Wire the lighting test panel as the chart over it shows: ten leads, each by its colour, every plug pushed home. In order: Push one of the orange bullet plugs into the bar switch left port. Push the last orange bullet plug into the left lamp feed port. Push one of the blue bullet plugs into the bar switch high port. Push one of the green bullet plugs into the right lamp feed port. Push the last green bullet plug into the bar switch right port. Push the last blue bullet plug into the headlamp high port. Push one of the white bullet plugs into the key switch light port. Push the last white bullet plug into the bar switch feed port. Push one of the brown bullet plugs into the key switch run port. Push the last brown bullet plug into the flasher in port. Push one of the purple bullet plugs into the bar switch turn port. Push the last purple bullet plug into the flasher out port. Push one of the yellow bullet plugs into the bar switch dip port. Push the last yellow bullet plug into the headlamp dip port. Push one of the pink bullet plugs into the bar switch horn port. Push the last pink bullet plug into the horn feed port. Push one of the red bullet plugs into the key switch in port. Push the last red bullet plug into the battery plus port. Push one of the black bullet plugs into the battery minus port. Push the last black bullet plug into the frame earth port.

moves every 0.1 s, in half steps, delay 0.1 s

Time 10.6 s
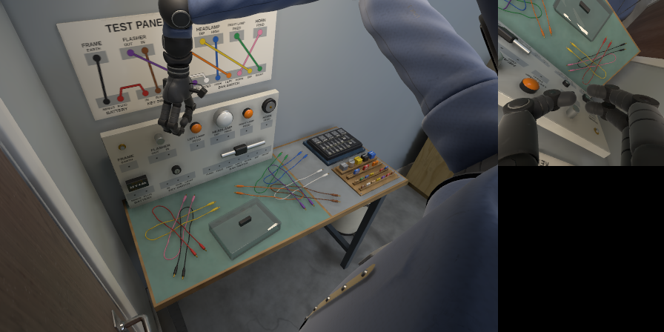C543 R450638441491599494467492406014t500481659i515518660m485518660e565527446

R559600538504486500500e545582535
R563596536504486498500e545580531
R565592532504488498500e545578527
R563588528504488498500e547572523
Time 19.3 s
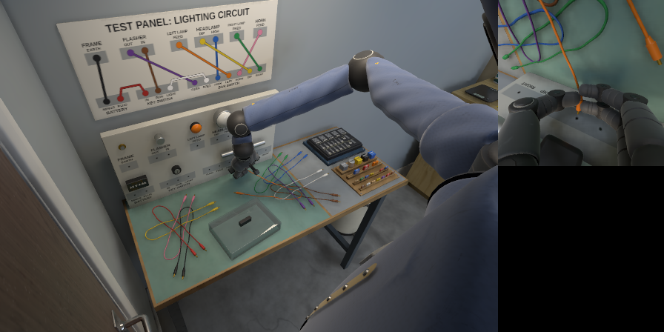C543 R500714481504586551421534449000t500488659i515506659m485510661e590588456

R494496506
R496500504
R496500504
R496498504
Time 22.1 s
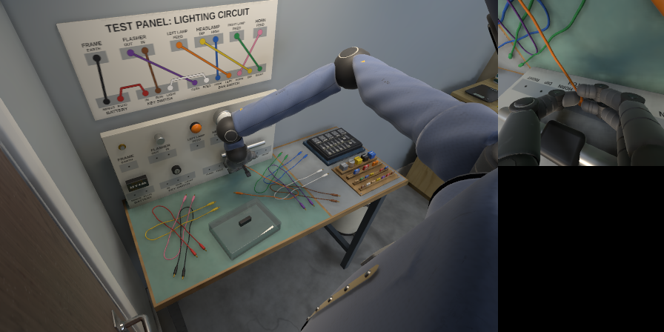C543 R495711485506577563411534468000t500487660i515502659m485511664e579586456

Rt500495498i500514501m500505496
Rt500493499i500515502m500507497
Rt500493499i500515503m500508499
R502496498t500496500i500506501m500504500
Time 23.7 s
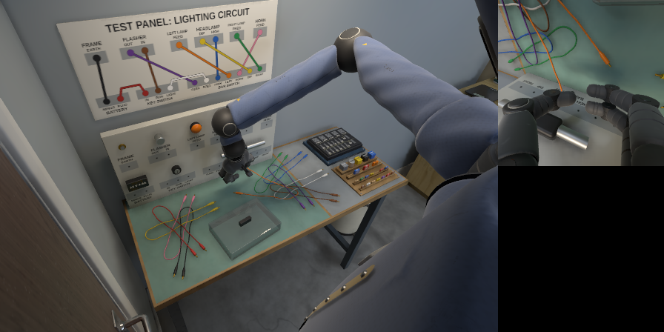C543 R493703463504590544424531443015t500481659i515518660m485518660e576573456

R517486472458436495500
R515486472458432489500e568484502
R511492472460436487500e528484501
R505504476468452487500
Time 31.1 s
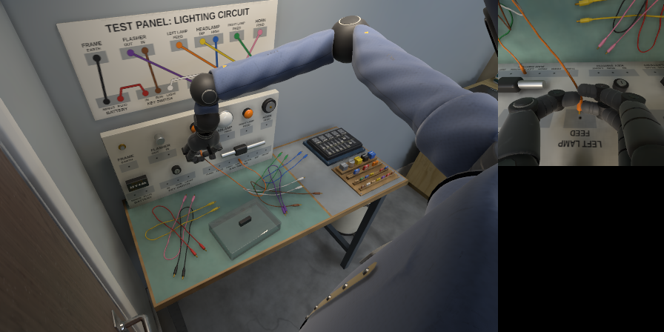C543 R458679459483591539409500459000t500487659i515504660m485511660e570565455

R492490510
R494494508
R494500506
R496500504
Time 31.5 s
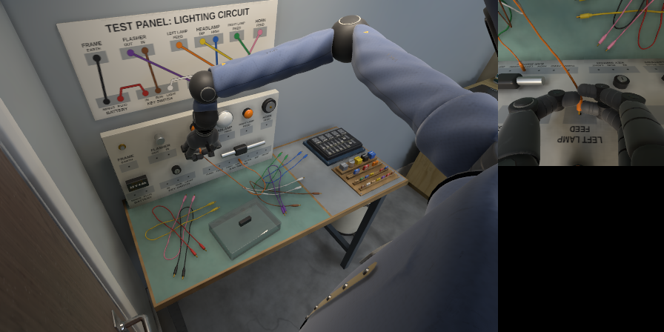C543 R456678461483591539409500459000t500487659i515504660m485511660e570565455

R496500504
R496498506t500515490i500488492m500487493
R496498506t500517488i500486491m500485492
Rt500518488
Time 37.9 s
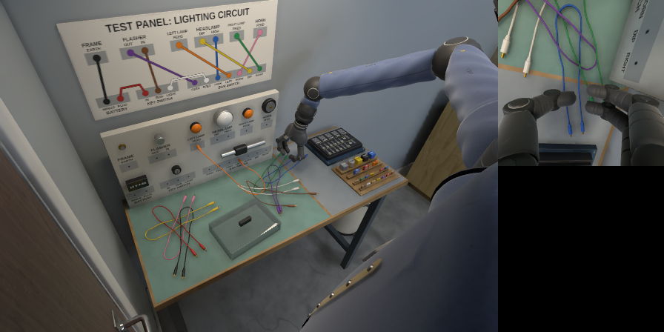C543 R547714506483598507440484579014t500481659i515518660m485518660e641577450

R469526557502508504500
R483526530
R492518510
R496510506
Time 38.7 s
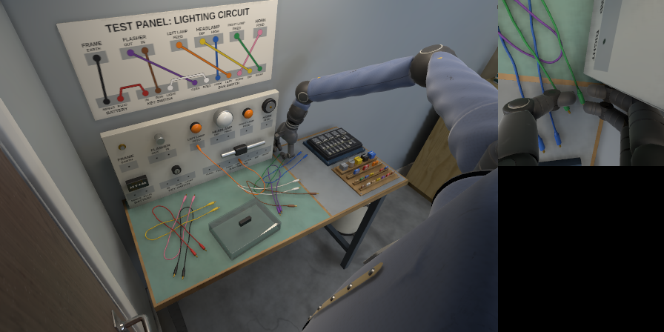C543 R542721516480597511446480582013t500481659i515518660m485515660e636582452

R490504504m500507501
R488514506494496496500
R486522506492494496500m500508501
R488524506
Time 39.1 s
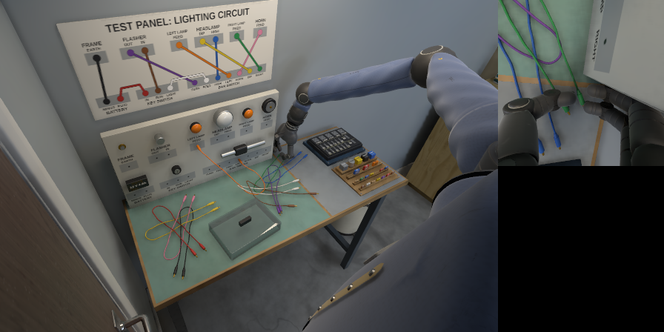C543 R542723516480597513446478581013t500481659i515518660m485515659e636583452

R490520508m500509502
R492516508
R492516508m500510503
Rt500503500i500497500m500505503
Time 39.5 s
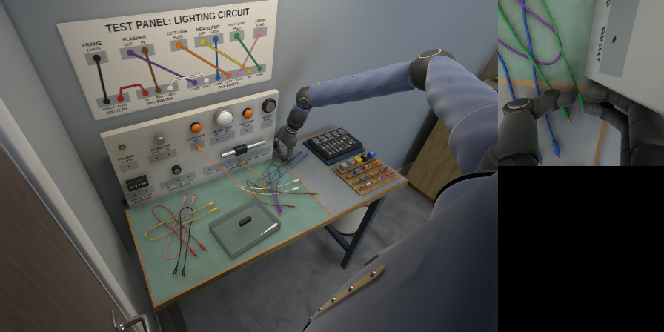C543 R541726516479597514446477581013t500481659i515518660m485515658e636585451

Rt500505500i500495500m500499503
R490516508t500505500i500495500m500498503
Rt500505500i500495500m500498503
Rt500499500i500495500m500500504
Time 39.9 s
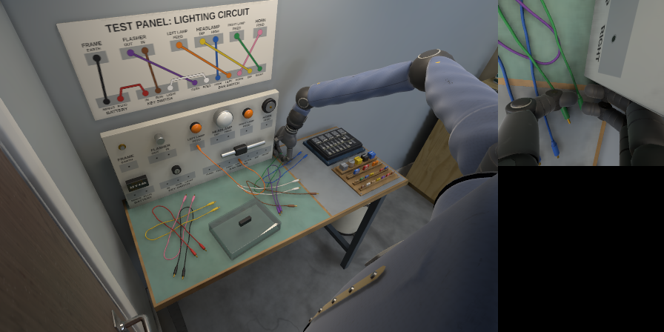C543 R541726517479597514446477581005t500484659i515514660m485509656e635585452

R494512502i500495500m500501505
Ri500495500m500501506
Ri500495500m500502506
Ri500495500m500502506
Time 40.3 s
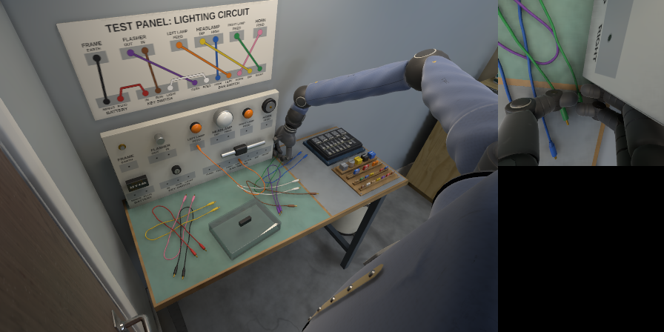C543 R540726517480597512445479581000t500484659i515508660m485502654e633585452

Rt500504499i500498499m500505506
Rt500515492i500491494m500499502
Rt500524485i500485489m500493498
Rt500525482i500483488m500489496
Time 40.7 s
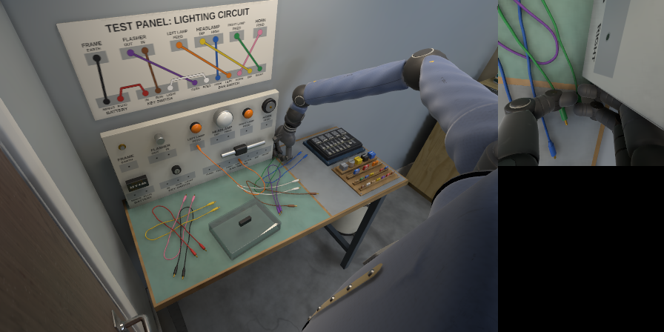C543 R540727518481598510444481581000t500488657i515501657m485498653e631585453

Rt500522485
Ri500486491m500488496
hold
Rt500520486m500488495
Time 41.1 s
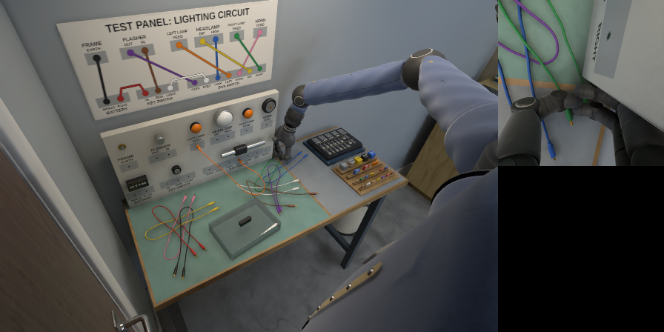C543 R540727518481598510444481581000t500492656i515499656m485498653e631585453

Ri500485491
hold
Rm500488495
Rt500519486i500487491m500489496
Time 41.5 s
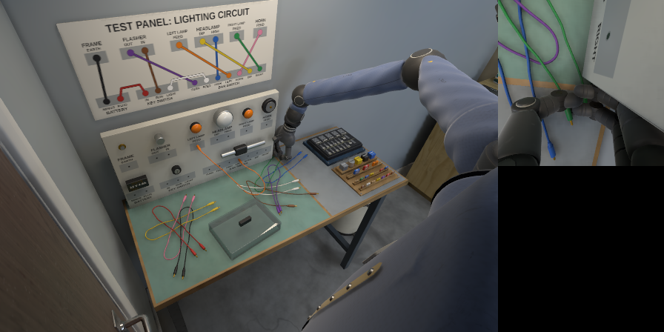C543 R540727518481598509444482581000t500492656i515498657m485498653e631585453

R498504496t500510492i500497496m500499500
R498500496t500496500i500512502m500513505
R498492496t500490502i500518503m500520506e494496500
R498482498t500488503i500516504m500522508e490492504
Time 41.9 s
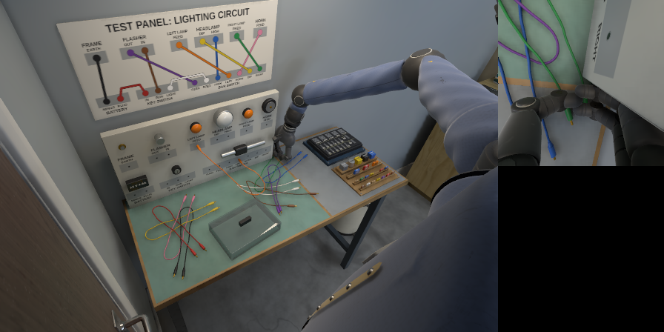C543 R541727517482598509444482581000t500491655i515504657m485500653e631584453

R496476500t500488503m500523507
R492476504t500492502i500507501m500522506
Rt500498501i500505501m500521505
R490484506t500502500m500520504
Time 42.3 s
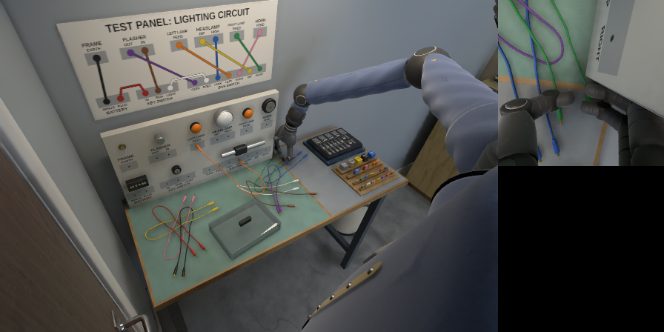C543 R542725516481598509445482581015t500477659i515518660m485512659e633583452

Rm500519503
Rt500502500i500499500m500519502
hold
R488484510t500501500m500519502
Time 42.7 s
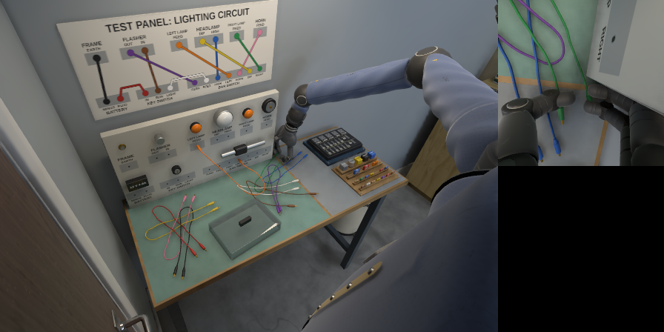C543 R542725516481598509445481581015t500480659i515519660m485516660e634583452

hold
hold
hold
Rm500519501
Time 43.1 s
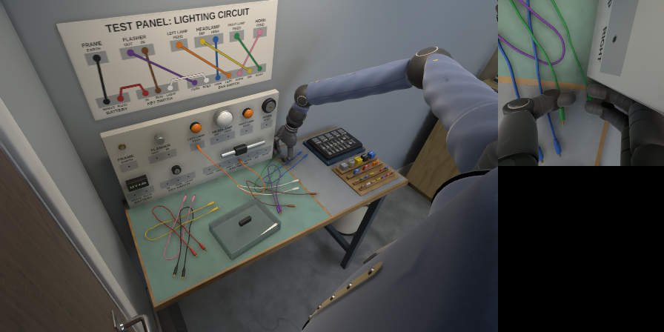C543 R542726516481598510445481581014t500481659i515518660m485517660e634583452

hold
hold
hold
hold
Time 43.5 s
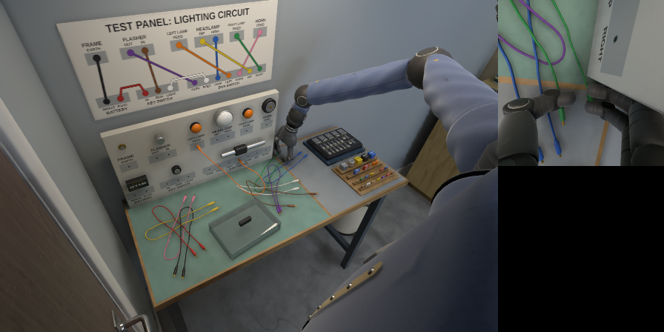C543 R542726516481598510445481581014t500481659i515518660m485517660e634583452

Rm500519502
R488482514496494498500
R491480520496484496500
R495478528496472494500
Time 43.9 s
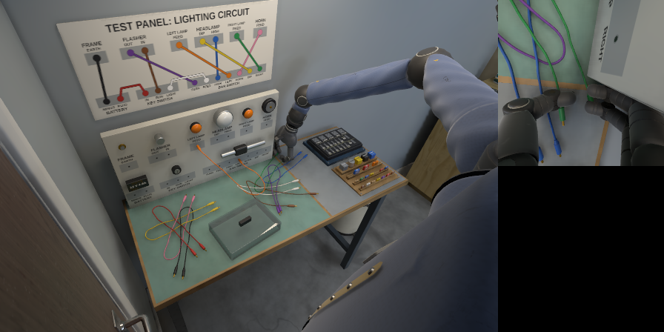C543 R542726516480598509443481580014t500481659i515518660m485517660e634583452

R493476534496460492500
R489476538494454488500m500521503
R481476535494450484500e399478525
R473478531492452482500m500525503e391478521
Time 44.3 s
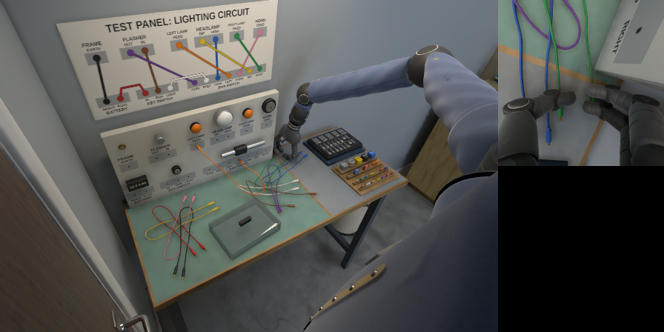C543 R546725518481598506426482564012t500481659i515518660m485513659e633582452

R467480527492460482500m500527503e392484519
R465484523492470484500m500529503e396490521
R463484521m500530503
R465486521m500531503
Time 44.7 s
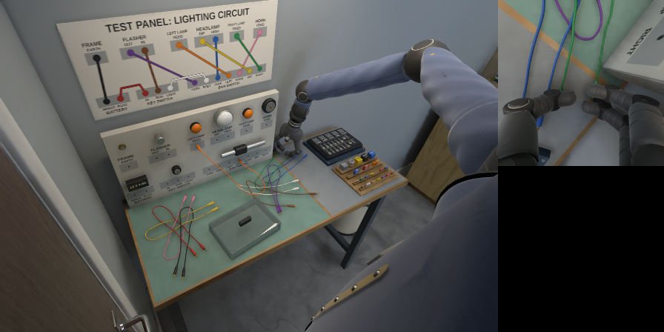C543 R547724520484599505411483543012t500481659i515518660m485512659e629578454

Rm500532503
Rm500533503
R466484517
R472478511m500533502
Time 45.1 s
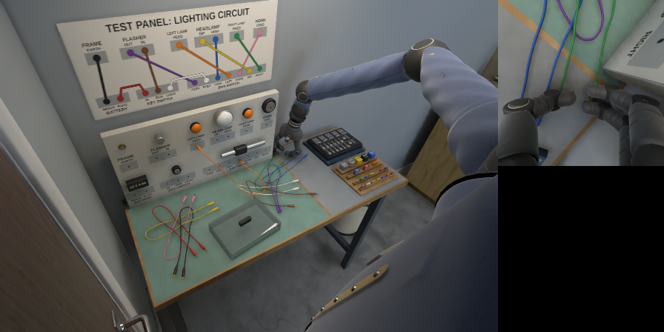C543 R547724520483598505411483543012t500481659i515518660m485512659e629578454

R482472506
R490468502
R494470500
R492476504m500520501
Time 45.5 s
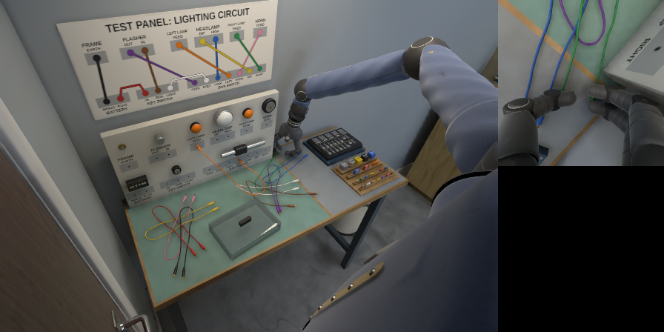C543 R548722518486599503410486541019t500481659i515518660m485527661e629576454

R488480506m500514500
Rm500510500
Rm500507500
Rm500504501
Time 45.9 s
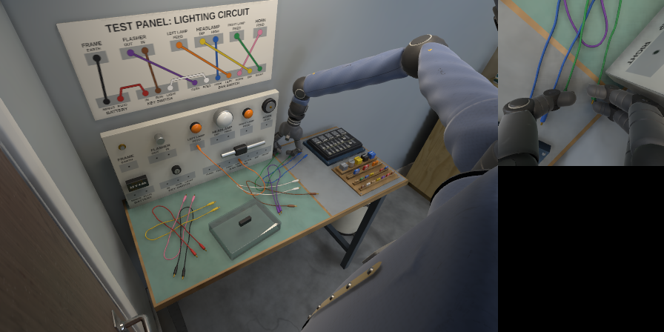C543 R548721517488599501409489540021t500481659i515518660m485530661e627576454

R492480500m500502501
R500474488m500501500
R509472476m500499500
R515474468m500492499
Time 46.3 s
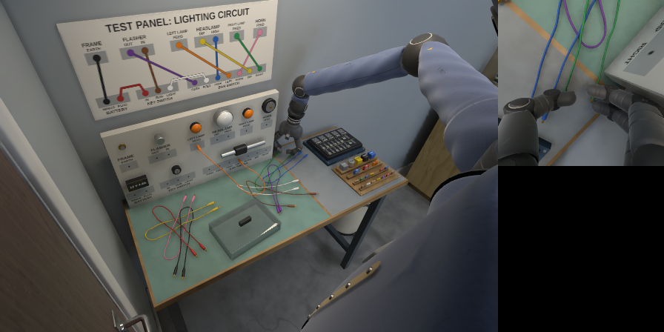C543 R548719517489599500409490540021t500481659i515518660m485530662e628574454

R511480472m500489499
R506488484m500490499
Rm500494499
hold
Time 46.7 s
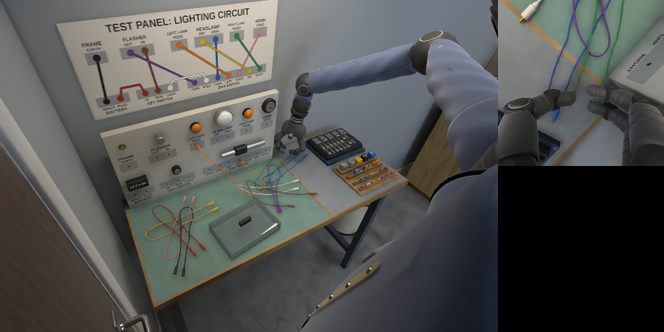C543 R551716512489599499409491541015t500481659i515518660m485519661e633573453

hold
R508496492e496496502
R518496486e506494500
R525494473504498498500e524500495
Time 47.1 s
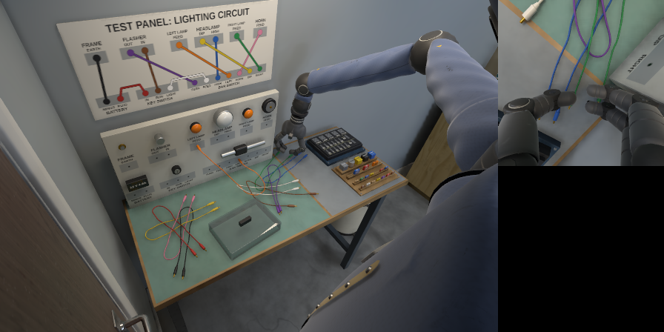C543 R552716512489599499409491541014t500481659i515518660m485518660e634572453

R527498459506496496500
R509498450510490494500
R483500444512482492500e500508502
R463498447512476490500e482518506
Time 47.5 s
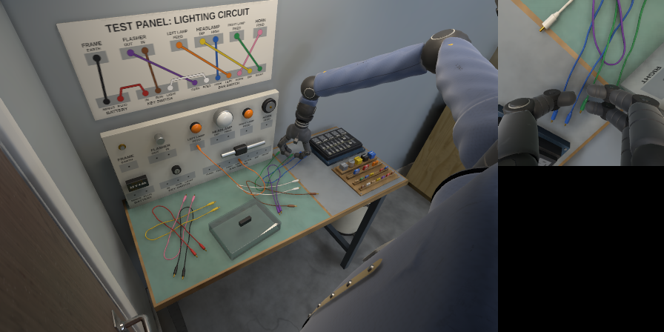C543 R556716504492600503407491537014t500481659i515518660m485518660e640571451

R449500451512474490500e462510511
R441500456512474492500e452502513
R437502462510476492500e440502516
R437502468508478494500
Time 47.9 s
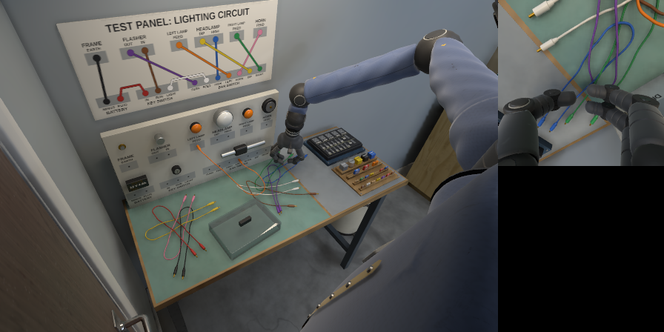C543 R545717494497599512402495517014t500481659i515518660m485518660e634572453

R435500474506480496500
R444506481504484496500
R452510491504486498500
R468512499504492498500
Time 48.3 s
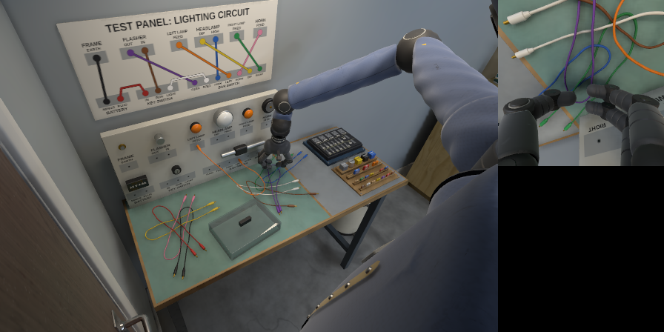C543 R532719489500599516400499502014t500481659i515518660m485518660e621572455

R484510502
R492504500
R498498498
hold
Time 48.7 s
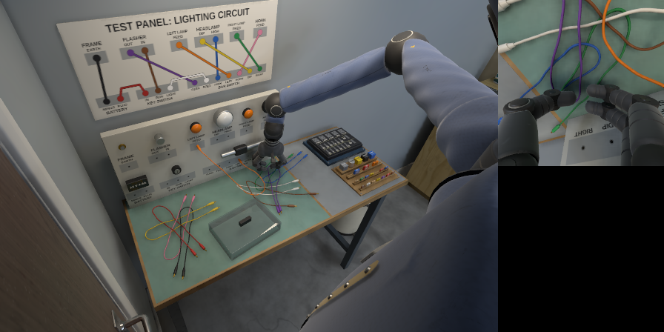C543 R527721490500598517400500499014t500481659i515518660m485518660e615574456

hold
R502502498492498508500t500503500i500496500m500496500e516506498
R504506498484496514500t500500499i500499499m500498499
R506508500482498516500t500502498i500497498m500497498
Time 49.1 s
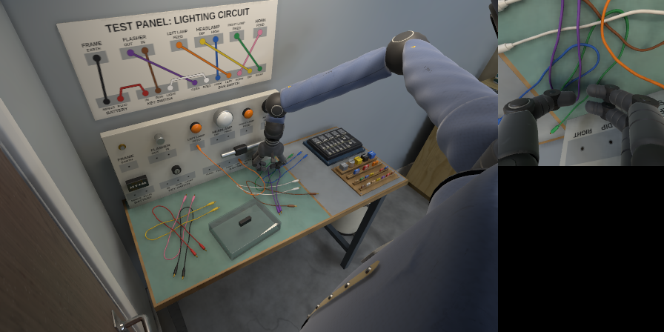C543 R527722490496599513400497498012t500482659i515516660m485516660e619575456

R506508500482500514500t500499500i500499500m500499500
R502510498t500502500i500498500m500498500
R500512498496500504500t500504499i500497499m500497499
R498512496t500502500i500499500m500499500
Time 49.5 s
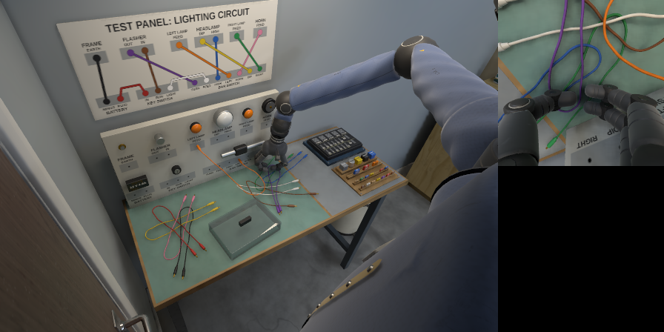C543 R528725490488599504401489498010t500482658i515515660m485515660e623577455

R500510496m500499500
R502506498t500502501i500498501m500498501
Rt500504501i500496501m500496501
Rm500496500
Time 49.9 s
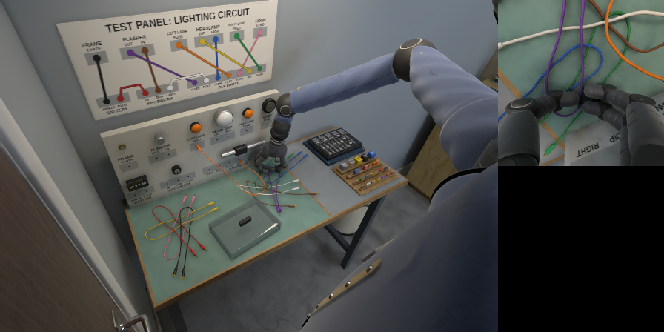C543 R527727490488599503401488498005t500486657i515513660m485513660e623579455

Rt500504501i500495500m500495500
R498502496t500499501i500495500m500495500
Ri500495500m500495500
Ri500495500m500495500
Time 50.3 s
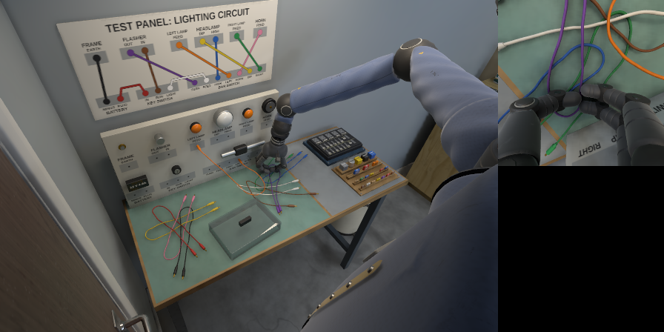C543 R528727490488599503401488498000t500488658i515507660m485507660e623579455

Rt500502499i500499499m500499499
Rt500505498i500498498m500498498
R500498496t500507497i500497497m500497497
R500492494t500506498m500497498
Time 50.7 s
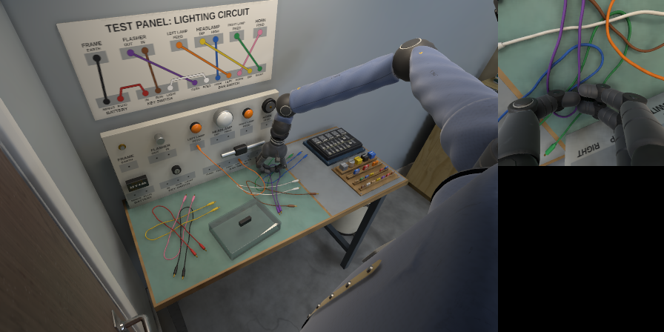C543 R528727490488599503401488498000t500488658i515505660m485504660e623579455

R502482494502498500500
R506470492e508486500
R510452488500498498500e510474500
R514434484500496496500e514466500
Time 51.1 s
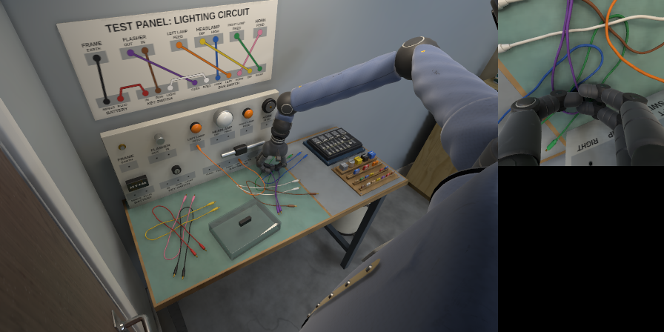C543 R529723488488599503401488497000t500491657i515505659m485503658e626575455

R518418482500494494500e522458497
R522410481500494492500
R522404481498492492500
R518402484498490492500e516452494
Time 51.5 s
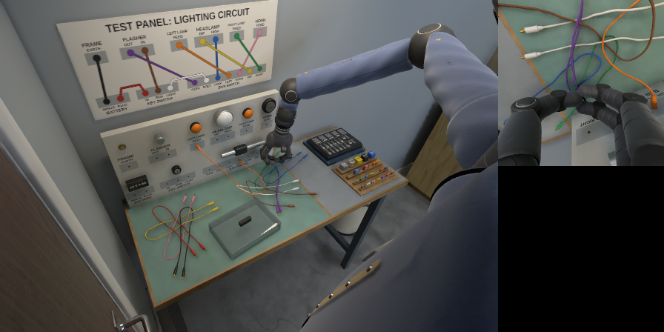C543 R532707486491600504401492493000t500491657i515505659m485503659e630567453

R516402486498488494500e516450492
R514402486498488494500e516456492
R516402486498488492500e514456492
R516402486498488492500e510454492
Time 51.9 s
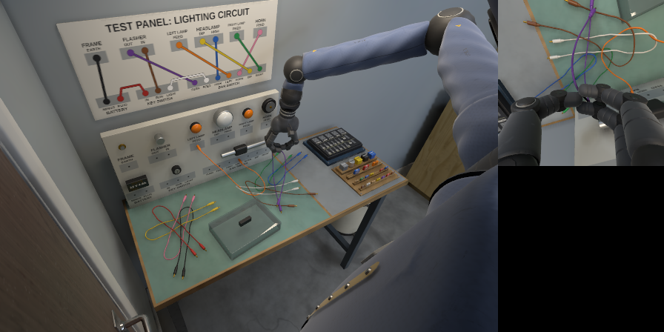C543 R537684482495600502401496484000t500491657i515505659m485503659e637554450

R518404488498486492500
R520402489498486494500
R524402491498484496500
R530404493498482496500e528462483
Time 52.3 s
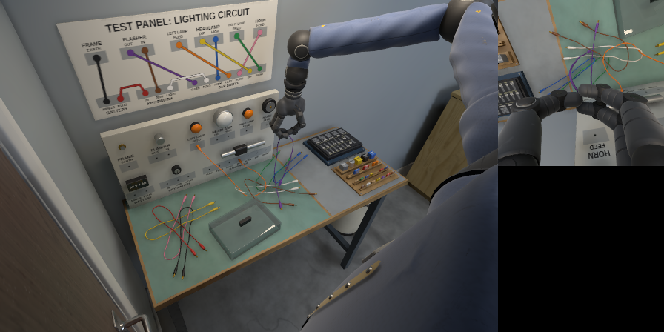C543 R541663480499600501404499474000t500491657i515505659m485503659e643545447

R532406495498480498500e530462481
R532406497500480498500
R532410497500480498500
R530416497498482498500
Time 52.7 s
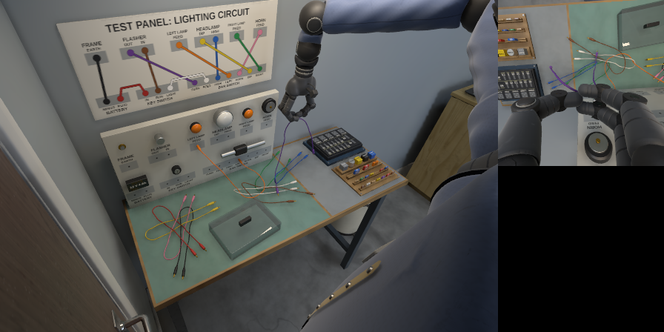C543 R548645480499600501408499461000t500491657i515505659m485503659e649539444

R522436497500486498500e510474488
R512458496500492498500e504470490
R504478496e496482496
hold
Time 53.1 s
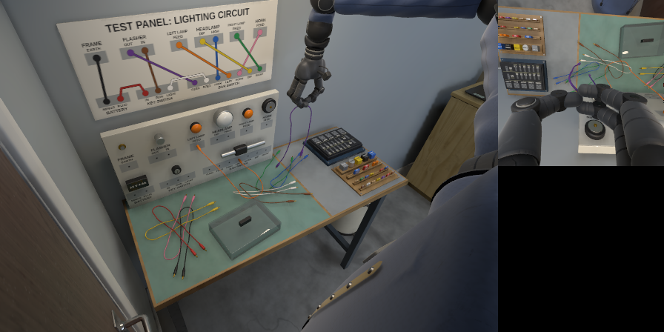C543 R553632480499600500412500452000t500491657i515505659m485503659e653533440

R500496498
hold
hold
hold
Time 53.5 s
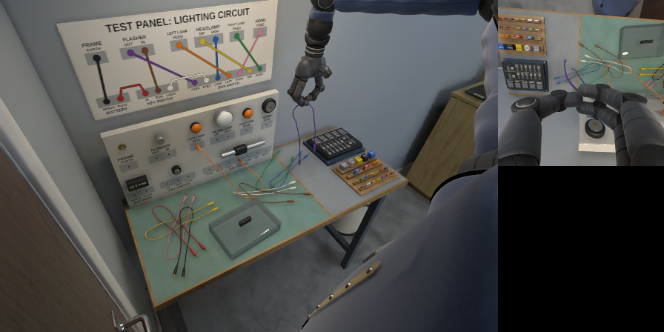C543 R553631480500600500412500452000t500491657i515505659m485503659e653533440

hold
hold
hold
hold
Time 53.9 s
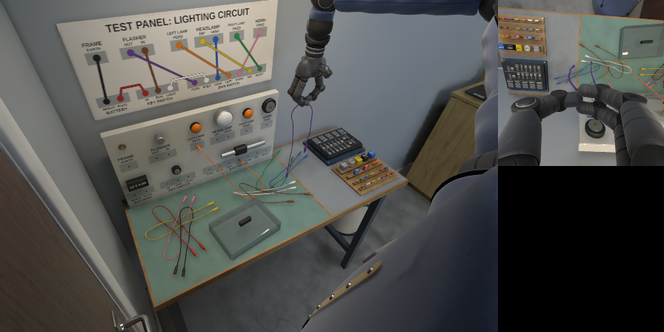C543 R553631480500600500412500452000t500491657i515505659m485503659e653532440

hold
hold
hold
hold
